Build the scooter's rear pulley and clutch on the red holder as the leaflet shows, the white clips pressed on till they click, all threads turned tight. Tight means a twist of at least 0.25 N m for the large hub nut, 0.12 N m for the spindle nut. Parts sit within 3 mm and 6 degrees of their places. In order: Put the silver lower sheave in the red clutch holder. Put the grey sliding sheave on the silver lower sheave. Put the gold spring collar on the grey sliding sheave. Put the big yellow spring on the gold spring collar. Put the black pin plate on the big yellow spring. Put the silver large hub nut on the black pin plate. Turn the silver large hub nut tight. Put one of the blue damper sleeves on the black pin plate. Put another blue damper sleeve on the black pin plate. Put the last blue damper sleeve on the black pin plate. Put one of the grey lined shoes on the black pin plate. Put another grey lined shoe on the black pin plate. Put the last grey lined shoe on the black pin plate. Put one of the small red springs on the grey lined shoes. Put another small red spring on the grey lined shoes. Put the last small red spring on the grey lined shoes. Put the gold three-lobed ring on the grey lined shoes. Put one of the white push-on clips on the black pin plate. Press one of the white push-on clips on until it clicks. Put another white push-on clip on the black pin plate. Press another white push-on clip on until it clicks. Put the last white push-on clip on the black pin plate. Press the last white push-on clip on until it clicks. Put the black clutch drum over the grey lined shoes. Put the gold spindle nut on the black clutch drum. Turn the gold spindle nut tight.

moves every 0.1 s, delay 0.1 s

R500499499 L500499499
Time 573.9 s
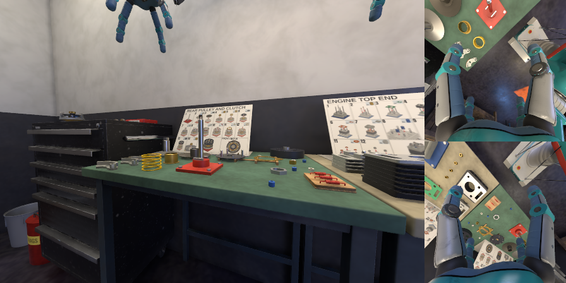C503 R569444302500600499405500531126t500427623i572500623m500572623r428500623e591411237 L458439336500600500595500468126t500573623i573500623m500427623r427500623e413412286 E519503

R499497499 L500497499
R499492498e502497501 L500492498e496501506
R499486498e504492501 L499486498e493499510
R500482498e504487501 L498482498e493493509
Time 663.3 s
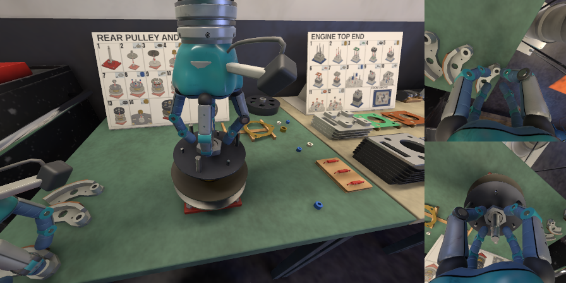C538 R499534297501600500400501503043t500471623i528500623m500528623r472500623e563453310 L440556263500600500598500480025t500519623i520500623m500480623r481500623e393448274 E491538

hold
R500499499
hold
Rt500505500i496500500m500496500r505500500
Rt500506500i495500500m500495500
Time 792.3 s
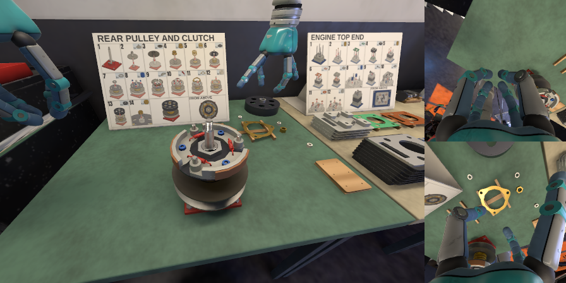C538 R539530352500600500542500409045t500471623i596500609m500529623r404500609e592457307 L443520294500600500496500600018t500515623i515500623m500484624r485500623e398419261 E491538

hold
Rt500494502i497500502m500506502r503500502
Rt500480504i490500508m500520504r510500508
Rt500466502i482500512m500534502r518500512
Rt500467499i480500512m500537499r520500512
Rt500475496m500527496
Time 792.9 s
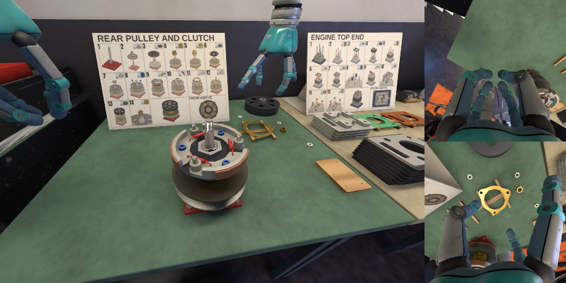C538 R539530352500600500542500409080t500453627i588500615m500546627r412500615e592457307 L443520294500600500496500600018t500515623i515500623m500484624r485500623e398419261 E491538

hold
hold
hold
R500508499t500504500i495500500m500496500r505500500
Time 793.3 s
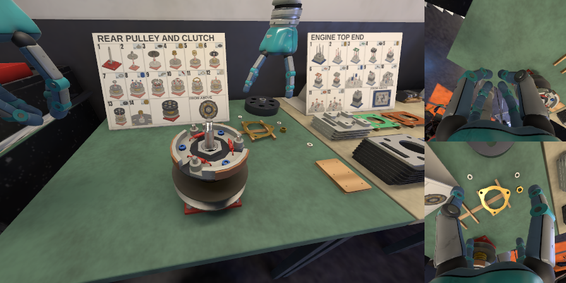C538 R539530352500600500542500409126t500428623i574500623m500572623r427500623e592457307 L443520294500600500496500600018t500515623i515500623m500484624r485500623e398419261 E491538

R500519499t500513500i487500500m500488500r513500500
R500531500t500512500m500488500
R501538500t500510500i489500500m500489500r511500500
R500540498t500506500i489500500m500489500r511500500
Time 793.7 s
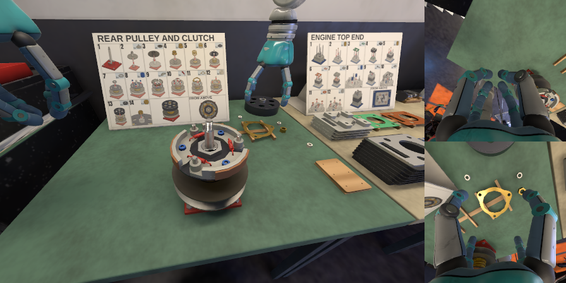C538 R539538353500600500541500409111t500438624i563500623m500563624r437500623e591461308 L443520294500600500496500600018t500515623i515500623m500484624r485500623e398419261 E491538

R500535499t500505500i495500500m500496500r505500500e493519502
R500527499t500504500i496500500m500496500r504500500e493515502
R500518500t500501500m500499500e495511501
R501509499t500499500i491500500m500492500r508500500
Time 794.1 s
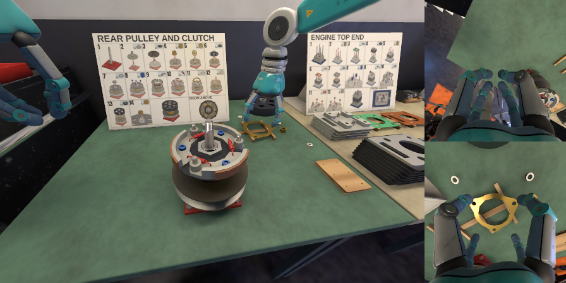C538 R538553353500600500541500409096t500445624i555500623m500555624r446500623e588470309 L443520294500600500496500600018t500515623i515500623m500484624r485500623e398419261 E491538

Rt500499500i498500500m500498500r502500500
Rt500501500i498500500m500498500r502500500
Rt500507500i493500500m500493500r507500500
Rt500502500i499500500m500499500r501500500
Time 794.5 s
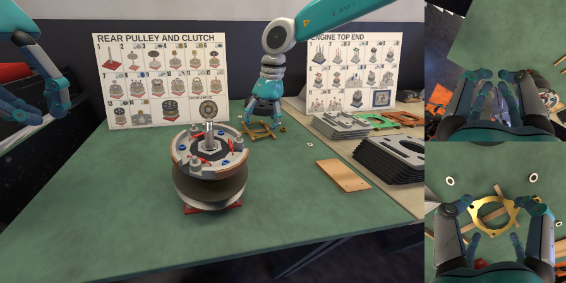C538 R539556353500600500541500409092t500445624i550500623m500551624r449500623e587471309 L443520294500600500496500600018t500515623i515500623m500484624r485500623e398419261 E491538

Rt500501500i502500500m500502500r498500500
hold
hold
R500498499
